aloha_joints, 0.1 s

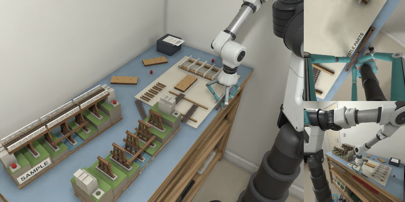R joints 70 112 -125 134 -129 48 75, 84 -400 -6, 1 0 -100, -76 65 0, 24, tips 0 -19 168, 16 9 168, -16 9 167. Torso joints 486. Base. Camera 500 480 817, -7 -75 -66, -100 9 0
[1.221, 1.963, -2.190, 2.333, -2.254, 0.833, 1.310, 0.14, 0.000, -0.019, 0.168, 0.016, 0.009, 0.168, -0.016, 0.009, 0.167, 0.486, 0.000, 0.000, 0.000]

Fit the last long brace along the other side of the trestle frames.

[1.225, 1.957, -2.196, 2.335, -2.260, 0.835, 1.319, 0.13, 0.000, -0.018, 0.167, 0.014, 0.008, 0.167, -0.015, 0.008, 0.166, 0.486, 0.000, 0.000, 0.000]
